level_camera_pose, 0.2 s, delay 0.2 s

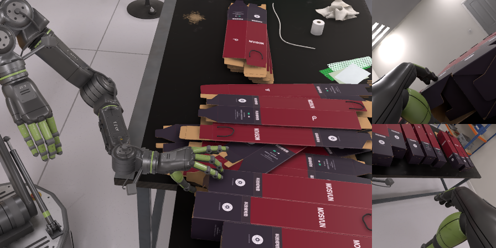R -290 714 770, 0 100 0, 64 0 -77, 96, tips 15 -12 123, 21 106 124, 4 106 125, -13 107 122, -28 104 102. L 86 925 842, 76 64 -5, -64 77 3, 82, tips 12 4 123, 26 -90 128, 4 -95 126, -18 -144 98, -31 -112 97. Camera 1768, 2 65 76, 100 -4 0
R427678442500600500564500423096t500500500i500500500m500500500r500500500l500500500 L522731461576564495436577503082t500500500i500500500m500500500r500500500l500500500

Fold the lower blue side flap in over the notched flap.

R428679442500600500564500423096 L522731460577564495437577503066t502498500i500510501l499500500
